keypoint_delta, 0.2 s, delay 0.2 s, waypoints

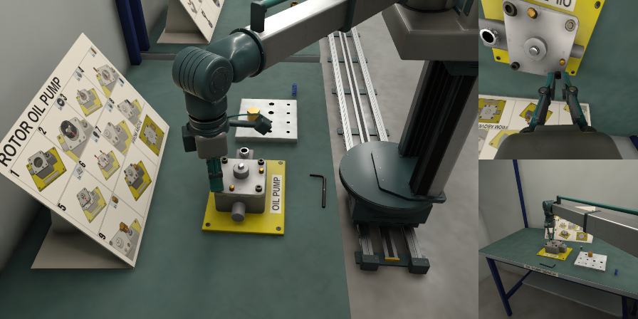R -63 527 528, 2 100 -1, 16 -1 -99, 11. Base. Camera 1477, -2 67 74, 100 3 0

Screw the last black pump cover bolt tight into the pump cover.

R503500505519500484478501520 B500500500
